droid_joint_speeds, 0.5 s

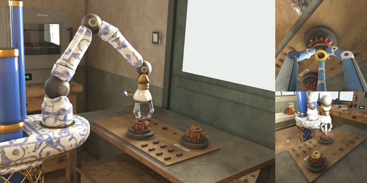R joints -8 26 -33 113 19 46 -52, 450 -138 107, 0 0 -100, 96 27 0, 32, tips 0 -24 146, 20 11 146, -20 14 146. Torso joints 531. Base. Camera -486 -1284 583, 60 76 -23, 79 -61 5

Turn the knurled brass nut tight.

[-0.40, 0.17, -0.54, 0.01, 0.41, 0.12, 1.82, 0.88, 0.000, 0.000, 0.000, 0.000, 0.000, 0.000, 0.000, 0.000, 0.000, -0.001, 0.000, 0.000, 0.000]
